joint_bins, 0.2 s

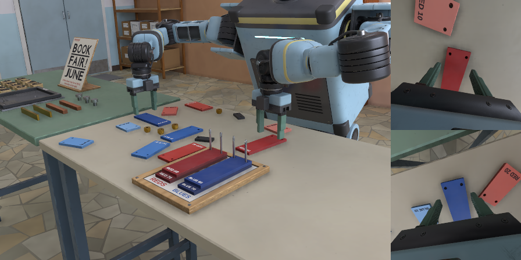R joints 137 94 -121 126 -97 85 129, 337 -449 37, -1 -1 -100, -99 12 1, 69. L joints 115 20 -101 135 82 -82 105, 276 50 36, 0 0 -100, 18 98 0, 69. Torso joints 423. Base. Camera 1211 630 434, -68 -65 -33, -68 74 -5

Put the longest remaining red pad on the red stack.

128 128 128 128 128 128 128 160 124 127 124 128 122 129 130 160 128 128 128 128
